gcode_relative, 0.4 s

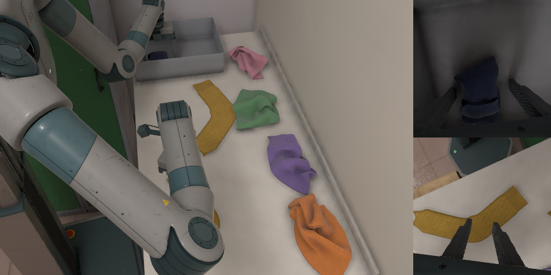R 376 -208 139, 0 0 -100, 64 77 0, 44. L 473 529 22, -1 0 -100, 99 -14 -1, 112. Base. Camera 258 -855 1029, 20 65 -73, 95 -30 -1

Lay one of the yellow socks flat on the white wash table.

T2 G91 G1 X1.5 Y-1.1 Z43.3 A3.3 B-0.7 C0.0 S111.7
